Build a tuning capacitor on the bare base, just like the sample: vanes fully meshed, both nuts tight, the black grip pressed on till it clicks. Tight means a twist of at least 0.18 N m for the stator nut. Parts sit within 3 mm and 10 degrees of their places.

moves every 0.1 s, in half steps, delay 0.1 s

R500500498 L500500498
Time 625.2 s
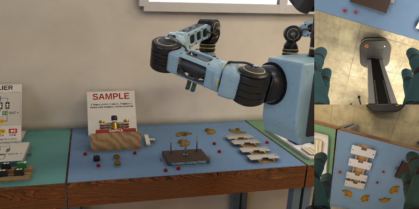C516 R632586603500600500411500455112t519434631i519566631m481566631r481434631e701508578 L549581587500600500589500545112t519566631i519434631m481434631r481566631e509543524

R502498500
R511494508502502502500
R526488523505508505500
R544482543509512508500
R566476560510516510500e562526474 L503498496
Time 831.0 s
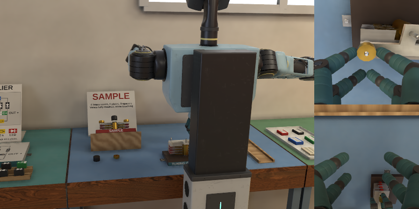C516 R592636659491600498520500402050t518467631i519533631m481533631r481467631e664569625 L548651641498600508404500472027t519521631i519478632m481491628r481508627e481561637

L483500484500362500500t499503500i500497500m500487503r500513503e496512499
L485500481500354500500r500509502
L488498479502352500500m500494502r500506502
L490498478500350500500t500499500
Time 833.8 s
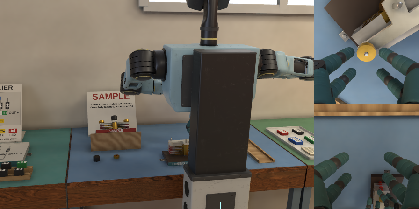C516 R592635659491600498520500402050t518467631i519533631m481533631r481467631e664569625 L551651641503600508407500538035t519525631i519475631m481475631r481525631e474589629

L496498499502488500500
hold
hold
hold
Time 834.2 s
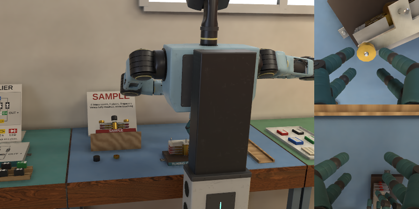C516 R592636659491600498520500402050t518467631i519533631m481533631r481467631e664569625 L551651641502600508404500529035t519525631i519475631m481475631r481525631e474590628

L498500498500502498500t500489500i500512500m500512500r500488500
L500500498500504498500i500513500
Lt500488500i500513500m500512500r500488500
L501500496500506500500t500497499i500508497m500505498r500496498
L503500496500526500500t500488494i500522490m500515492r500485492
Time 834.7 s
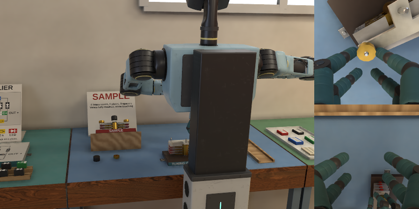C516 R592635659491600498520500402050t518467631i519533631m481533631r481467631e664569625 L551651641503600508405500531024t519519632i519480633m481487631r481513631e474590628

L505500493500552500500t500479489i500534481m500525484r500475484
L510500490500590500500t500477488i500535479m500525483r500475484
L511498486500620500500t500475488i500537478m500522486r500478486
L512498482500642500500t500476489i500536479r500479487
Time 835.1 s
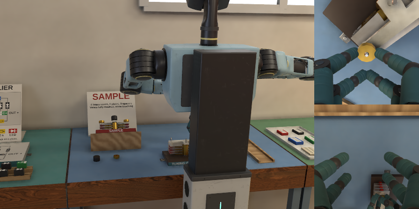C516 R592636659491600498520500402050t518467631i519533631m481533631r481467631e664569625 L552651641505600507419500559020t519518630i519482631m481495626r481505626e474588629

L511498478500650500500
L505498476500654500500
L501498474500656500500
L495498475500656498500
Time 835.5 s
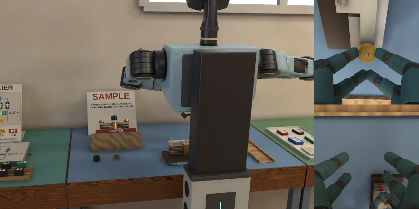C516 R592636659491600498520500402050t518467631i519533631m481533631r481467631e664569625 L554651638508600501488500599019t519518630i519482631m481495626r481505626e474583631

L491498476500656498500
L486498477500654500500
L483498480500654500500
L479498484500654500500
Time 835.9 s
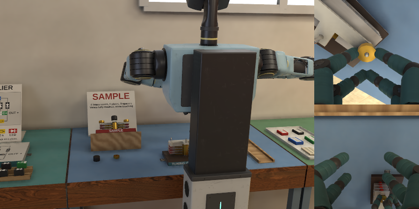C516 R592636659491600498520500402050t518467631i519533631m481533631r481467631e664569625 L553651634507600494568500573020t519518630i519482631m481495626r481505626e475579633

L473498495502656500500
L468498508502656500500
L468498520502656498500
L472498529502656498500t501484492i500531481m500522486r500478486
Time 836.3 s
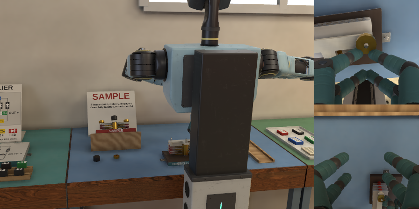C516 R592635658491600499520501402050t518467631i519533631m481533631r481467631e664569626 L550651629500600490600500496006t518510628i519488630m481495626r481505626e476575634

L481498533502650498500
L489498535504630499500
L500496531502604498500
L507496526502566498500
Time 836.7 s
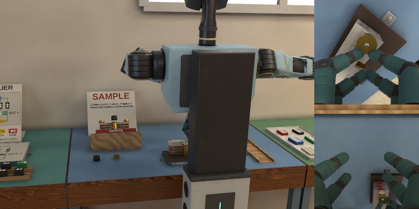C516 R591635659492600499520500402050t518467631i519533631m481533631r481467631e664569626 L544651632493600493567500426005t518510628i519489630m481495627r481505626e477570635

L515496519
L518496514502514498500
hold
hold
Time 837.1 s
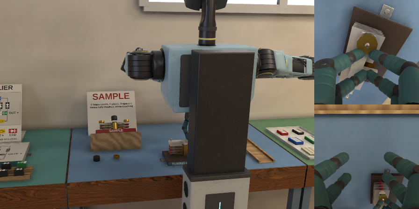C516 R591635659492600499520500402050t518467631i519533631m481533631r481467631e664569625 L543651633491599495550499413004t517510628i519490629m481495627r481505626e477569636

hold
L506500501500500500500
hold
hold
hold
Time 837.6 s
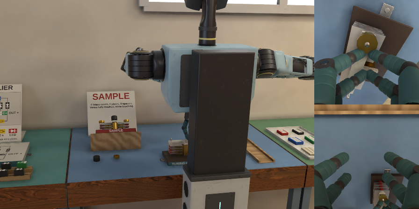C516 R592635659492600499520500402050t518467631i519533631m481533631r481467631e664569625 L542651633491599494549499413002t518509628i519491629m481495627r481505626e477569636

L502500498500500500500
hold
L506498499t501487493m500523485r500477485
Lt500488494i500524484
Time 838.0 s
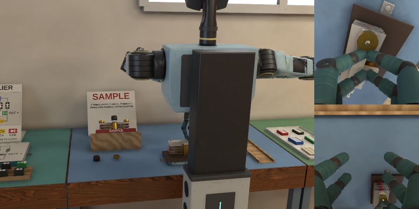C516 R592635659492600498520500402050t518467631i519533631m481533631r481467631e664569625 L542652633491599494548499413000t518505626i519494628m481495627r481505626e477569636

Lt500489494m500522485r500478486
L500500498500500500500i500523484
Lt501490494m500521485r500479486
Li500522484r500480485
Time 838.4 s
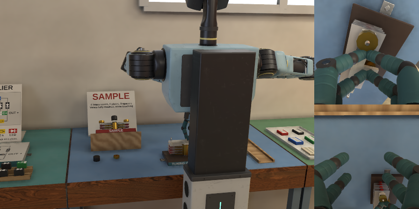C516 R592635659492600498520500402050t518467631i519533631m481533631r481467631e664569625 L542652633490599494548499412000t518505626i519494628m481495627r481505626e476569636

Lt500491494m500520485
L502498498i500521484m500519485r500481485
Lt500496496i500515489m500513490r500487490
Lt500509502i500497499m500496500r500504500
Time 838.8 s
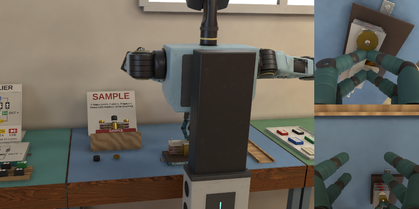C516 R592635659491600498520500402050t518467631i519533631m481533631r481467631e664569625 L542652633490599493548499412000t518505625i519495627m481495626r481505626e476569636

Lt500522505i500479504m500478505r500522505
Lt500524506i500475505m500474506r500526506
Lt500517504i500476505m500478505r500521505
Lt500506501i500486503m500490502r500510502
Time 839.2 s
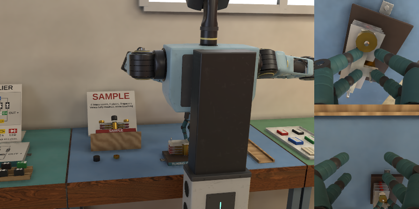C516 R592635659491600498520500402050t518467631i519533631m481533631r481467631e664569625 L542651633490599494548499412024t518523630i519483629m481481629r481519629e476568636

Lt501500500i500497501r500502501
Lt501498500i500502500m500501500r500499500
Lm500502500r500498500
Lt500498500i500503499
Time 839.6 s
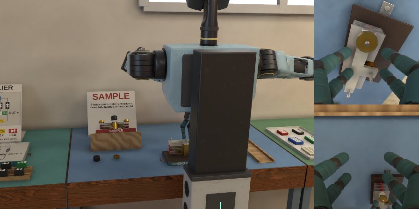C516 R592635659491600498520500402050t518467631i519533631m481533631r481467631e664569625 L542651633490599494548499412041t519528631i519471632m481471631r481529631e476569636

Lm500502500r500498500
hold
L510498502505486497500t500499500i500501500m500502500
L523496507505468495500t500499500i500501500r500499500
L530494504505442495500r500499500
L525496499503420496500t500499500i500501500m500501500r500498500
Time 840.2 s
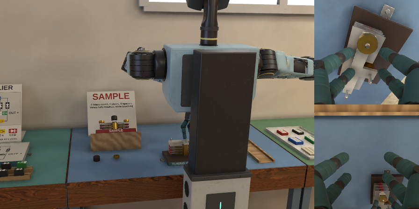C516 R592635659491600498520500402050t518467631i519533631m481533631r481467631e664569625 L543651633491599494554500416037t519526631i519474631m481474631r481527631e477569636

L518498491502404498500
L514498491500398500500r500499500
L512498492500406500500
L509500494500422500500
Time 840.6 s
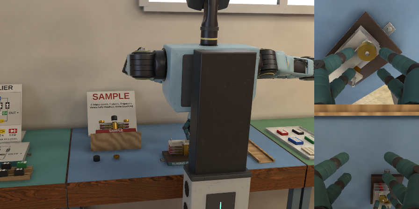C516 R592636659491600498520500402050t518467631i519533631m481533631r481467631e664569625 L547651633496600493587500450035t519526631i519474631m481474631r481525631e477572635

L505500495500448500500
L503500496500472500500
hold
hold
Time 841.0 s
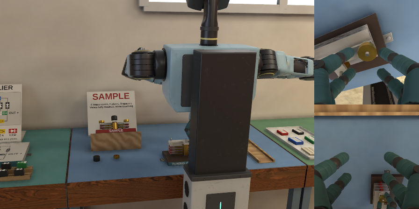C516 R592636659491600498520500402050t518467631i519533631m481533631r481467631e664569625 L549651632498600491599500483035t519525631i519475631m481474631r481525631e477573635

hold
L494498499500536500500t500498500i500502500m500502500r500498500
L489498502500566500500t500488500i500512500m500512500r500488500
L489498502500566500500
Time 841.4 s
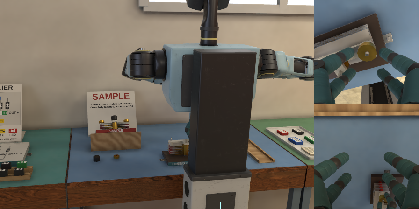C516 R592636659491600498520500402050t518467631i519533631m481533631r481467631e664569625 L549651632498600491598500481034t519525631i519475631m481475631r481525631e477573635

L492498500500544500500t500488500i500512500m500512500r500488500
Lt500496498i500507497m500505498r500496498
L496500499500510500500t500487494i500521490m500515492r500485492
L494502499500514500500t500479488i500533481m500525484r500475484
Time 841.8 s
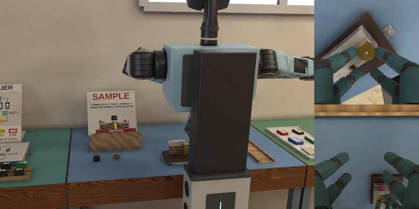C516 R592635659491600498520500402050t518467631i519533631m481533631r481467631e664569625 L548651633496600492589500453023t519519633i519480633m481487631r481513631e477572635

L494500501500526500500t500477488i500534481m500525484r500475484
L493498503500544500500t499474488i500535480m500522487r500479487
L491498504500560500500m500521487
L491498504500570498500i500535480
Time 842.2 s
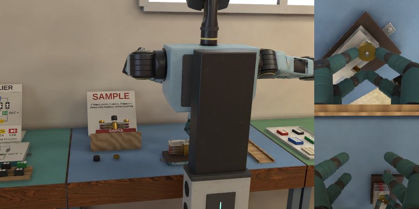C516 R592636659491600498520500402050t518467631i519533631m481533631r481467631e664569625 L547651633495600492582500443020t519518630i519482631m481495626r481505626e477571635

L491498506500574498500t500475489
L493498507502574498500
L493498507502574500500
L495498507500574500500
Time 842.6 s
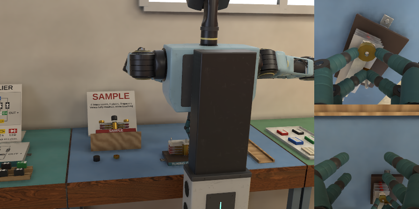C516 R592636659491600498520500402050t518467631i519533631m481533631r481467631e664569625 L546651635493600495554500416020t519518630i519482631m481495626r481505626e478569636

L494498509500576500500
L496498509500576500500
L498498510500576500500
L498498508500576500500
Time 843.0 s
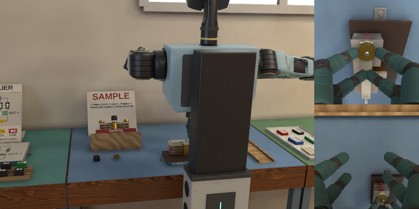C516 R592636659491600498520500402050t518467631i519533631m481533631r481467631e664569625 L545651636491600499515500401020t519518630i519482631m481495626r481505626e479567636

L500498508500574500500
L501498506500566500500
L501498506500554500500
L502498502500536498500
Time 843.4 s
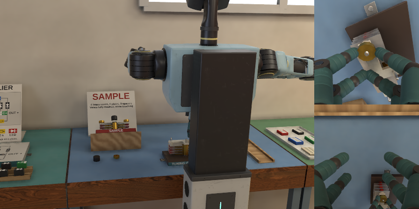C516 R592636659491600498520500402050t518467631i519533631m481533631r481467631e664569625 L545651638491600502475500403021t519518630i519482631m481495626r481505626e480565637

hold
hold
hold
hold
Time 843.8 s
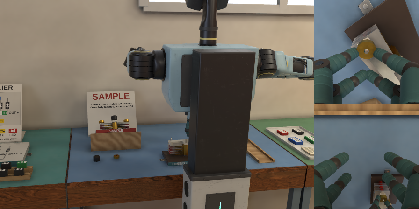C516 R592635659492600498520500402050t518467631i519533631m481533631r481467631e664569625 L545651639492600504460500408019t518517630i519482631m481495626r481505626e480564637

L507498495500508500500
L509498496500516500500
L509498496500522500500
L511498496500524498500
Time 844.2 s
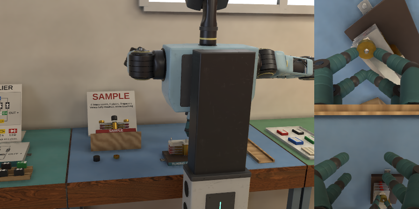C516 R592635659492600498520500402050t518467631i519533631m481533631r481467631e664569625 L545651639492600504456500410019t518517630i519482631m481495626r481505626e480564637

L511498496498524498500
L511498496498524498500
L509498496498520500500
L507498495500516500500
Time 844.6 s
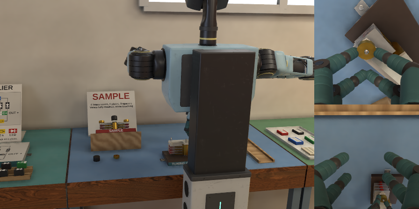C516 R592635659492600498520500402050t518467631i519533631m481533631r481467631e664569625 L545651640493600505444500417019t518517630i519482631m481495626r481505626e480564637

L505498497500512500500
L505498497500510498500
L503498496500508498500
L503498496500506498500i500537479r500479487
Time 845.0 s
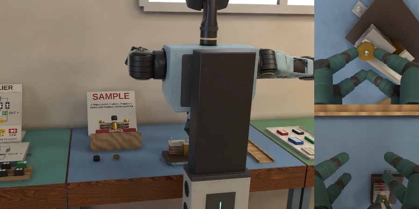C516 R592635659491600498520500402050t518467631i519533631m481533631r481467631e664569625 L546651640493600506438500421019t518517630i519482631m481495626r481505626e481563637

L503498496500504500500
hold
hold
hold
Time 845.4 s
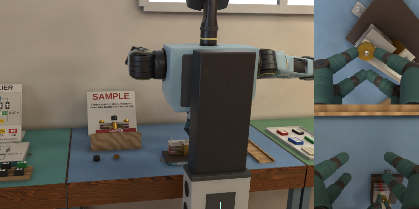C516 R592635659491600498520500402050t518467631i519533631m481533631r481467631e664569625 L546651640493600506436500423019t519517630i519482631m481495626r481505626e481563637

hold
hold
L503498496500508498500
L505498497500516498500
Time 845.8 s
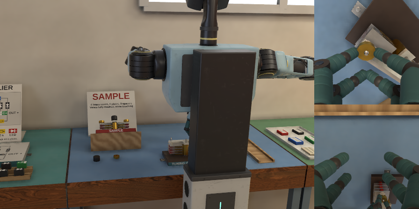C516 R592635659491600498520500402050t518467631i519533631m481533631r481467631e664569625 L546651640493600506436500423019t519517630i519482631m481495626r481505626e481563637

L504498499500522500500
L504498499498524500500
L504498499498526500500
L504498499500526500500
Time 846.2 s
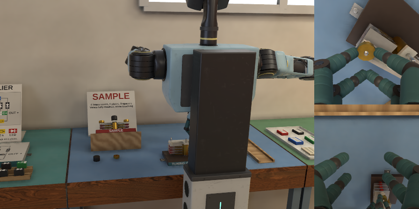C516 R592635659491600498520500402050t518467631i519533631m481533631r481467631e664569625 L546651640494600506428500431019t519517630i519482631m481495626r481505626e481563637

L502498498500522498500
L498500498500500500500
hold
hold
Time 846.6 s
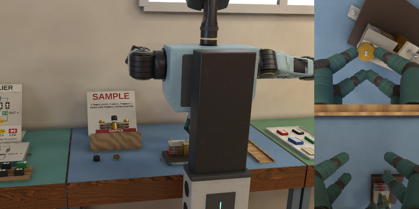C516 R592635659491600498520500402050t518467631i519533631m481533631r481467631e664569625 L547651640494600507422500437019t519517630i519481631m481495626r481505626e481562637

hold
hold
L498498498500502500500
L500498498500508500500
L502496498500516500500
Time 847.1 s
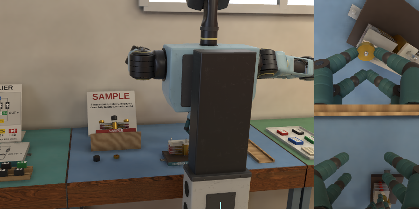C516 R592636659491600498520500402050t518467631i519533631m481533631r481467631e664569625 L547651640494600506424500435019t519517630i519481631m481495626r481505626e481563637

L504496499500522498500t499477490i500537478
L504498499500526498500
L504498499500526500500
L502498498500526500500
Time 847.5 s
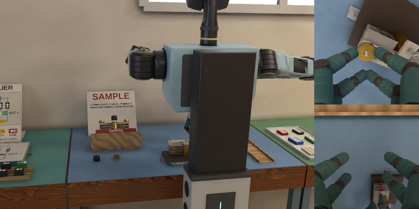C516 R592636659491600498520500402050t518467631i519533631m481533631r481467631e664569625 L547651641495600507418500442020t519517631i519482631m481495626r481505626e481562637

hold
L500498498
hold
hold
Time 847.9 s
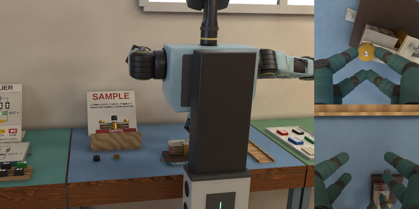C516 R592636659491600498520500402050t518467631i519533631m481533631r481467631e664569625 L547651641496600508413500451020t519517631i519481631m481495626r481505626e481562637

hold
L500496498t499488495i500521491m500511494r500489494
Lt501500500i500499500m500499500r500499500
Lt500502500i500498500m500498500r500502500
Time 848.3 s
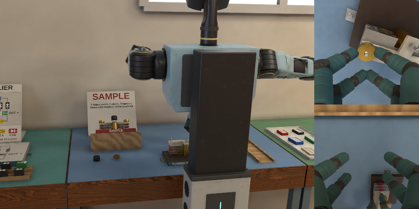C516 R592635659491600498520500402050t518467631i519533631m481533631r481467631e664569625 L547651641496600508413500451020t519518631i519481631m481495626r481505626e481562637

L498496498t500504500i500496500m500496500r500504500
L498494498t499508500i500492500m500489502r500512502
L496490497t499508500m500486503r500515503
L489478496500494500500t499504500i500496500m500486503r500514503
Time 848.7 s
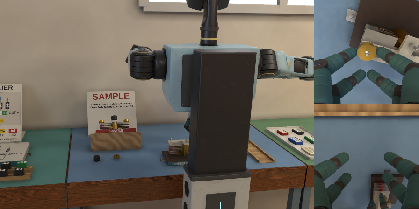C516 R592635659491600498520500402050t518467631i519533631m481533631r481467631e664569625 L548650641496600508412500452029t519523631i519477631m481490627r481510627e481561637

L479466494500482500500m500490503r500510503
L463460491500454500500t500499500i500501500m500494502r500506502
L448462486500426500500t500499500m500496501r500504501
L435470479500402500500
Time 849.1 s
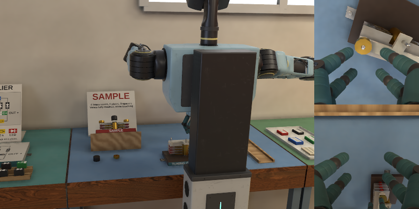C516 R592636659491600498520500402050t518467631i519533631m481533631r481467631e664569625 L545646640495600507417500444038t519527631i519473631m481477631r481523631e478559637

L427478476500388500500
L426486473500380500500
L426490471500376502500
L428494472500376502500
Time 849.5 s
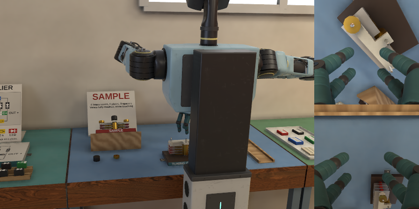C516 R592636659491600498520500402050t518467631i519533631m481533631r481467631e664569625 L534642637493600504461501408036t519526631i519474631m481474631r481526631e468557634

L430498470500376502500
L432502470498376500500
L434504471498374500500
L438506474500374500500e433508458
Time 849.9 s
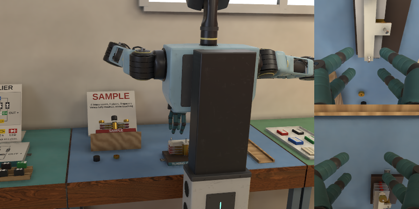C516 R592636659491600498520500402050t518467631i519533631m481533631r481467631e664569625 L523641633492600498529500404036t519526631i519474631m481474631r481526631e456558629

L440506474500376502500
L443508477500376502500
L443510479498376502500
L445512481498376500500
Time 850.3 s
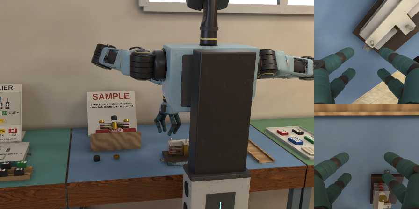C516 R592635659491600498520500402050t518467631i519533631m481533631r481467631e664569625 L514642629496600493584500445036t519526631i519474631m481474631r481526631e445560622

L444514485500376500500
L445516487500376500500e446512434
L444516493500376502500
L444518495500376502500
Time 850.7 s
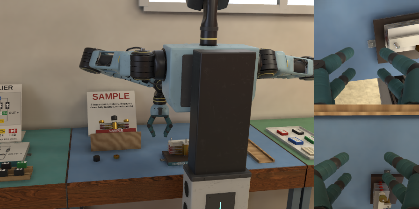C516 R592635659491600498520500402050t518467631i519533631m481533631r481467631e664569625 L505644626502600492599499511036t519526631i519474631m481474631r481526631e435563611

L441518499500376502500
L439520500500376500500
L436522502500376500500
L432524503500376500500e468504422
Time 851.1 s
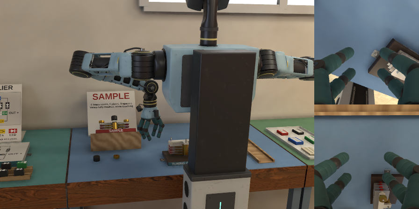C516 R592635659491600498520500402050t518467631i519533631m481533631r481467631e664569625 L496647626507600494569500572036t519526631i519474631m481474631r481526631e427565599

L430524505500376500500
L425526506500376500500
L423528507500376500500
L417532506500376502500
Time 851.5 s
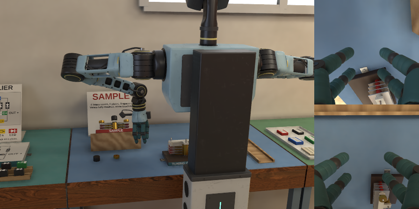C516 R592635659491600498520500402050t518467631i519533631m481533631r481467631e664569625 L485651627509600500507500600036t519526631i519474631m481474631r481526631e423566586

L415534506500378502500
L416536504500384502500
L420536501500396500500
L431536497500422500500
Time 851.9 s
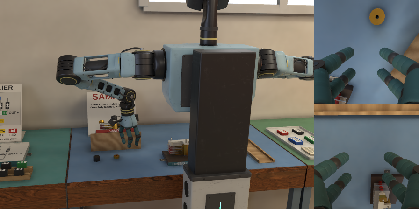C516 R592635659491600498520500402050t518467631i519533631m481533631r481467631e664569625 L471657629507600505442500582036t519526631i519474631m481474631r481526631e421567576

L442534495500452500500
L462524495500476502500
hold
hold
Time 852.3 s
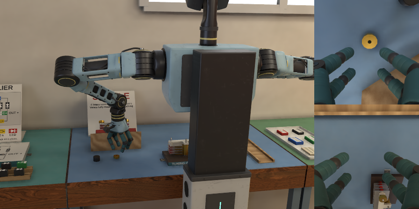C516 R592635659491600498520500402050t518467631i519533631m481533631r481467631e664569625 L461662628506600507418501557036t519526631i519474631m481474631r481526631e421567572

hold
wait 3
L502500500
hold
hold
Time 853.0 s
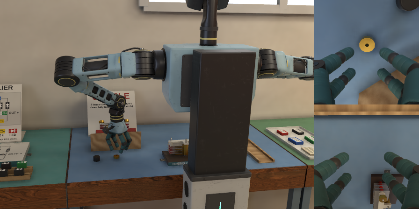C516 R592635659492600498520500402050t518467631i519533631m481533631r481467631e664569625 L461663628505600507417500556036t519526631i519474631m481474631r481526631e421567572

L502500498
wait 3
L500504498
L500510498
L500520498
